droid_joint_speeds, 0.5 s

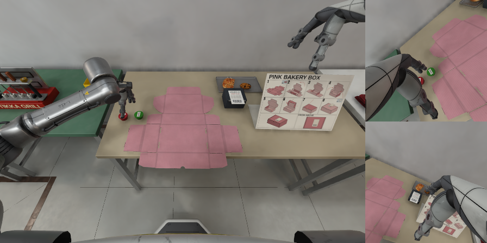R joints 55 90 -28 108 -91 77 -135, 555 -339 499, -1 20 -98, 99 -10 -3, 104, tips 9 -10 133, 26 112 135, 7 113 135, -11 44 71. L joints 41 52 -45 116 46 -87 58, 616 245 208, -22 1 -97, -97 2 22, 104, tips 9 10 133, 26 -112 135, 6 -113 135, -11 -44 72. Torso joints 818. Base. Head 0 52. Camera 131 -1 730, 61 0 -79, 0 -100 0

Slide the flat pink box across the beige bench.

[-0.15, -0.04, -0.08, -0.06, 0.44, -0.52, 0.99, 0.00, 0.000, 0.000, 0.000, 0.000, 0.000, 0.000, 0.000, 0.000, 0.000, 0.000, 0.000, 0.000, 0.00, 0.00, 0.00, 0.00, 0.00, 0.00, 0.00, 0.00, 0.000, 0.000, 0.000, 0.000, 0.000, 0.000, 0.000, 0.000, 0.000, 0.000, 0.000, 0.000, 0.002, 0.000, 0.000, 0.000, 0.00, 0.00]
